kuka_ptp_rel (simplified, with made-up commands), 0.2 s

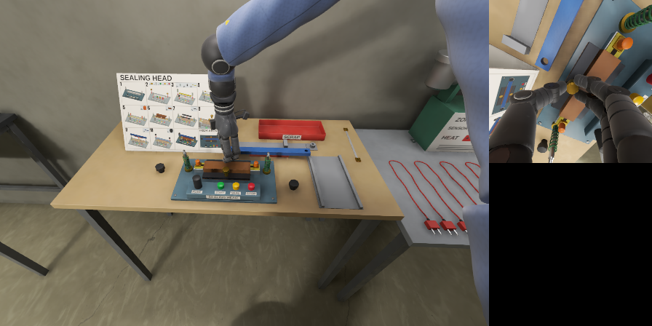R joints 125 10 -132 106 -49 24 -18, 727 12 63, 0 0 -100, -94 -34 0, 12, tips 0 -18 177, 15 15 177, -15 18 177. Torso joints 605. Base. Head -4 43. Camera 140 -10 575, 72 -5 -69, -7 -100 0

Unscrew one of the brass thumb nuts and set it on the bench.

PTP_REL {A1 1.78, A2 -1.65, A3 -2.65, A4 0.33, A5 3.29, A6 0.93, A7 -21.12}
GRIP(0.2)
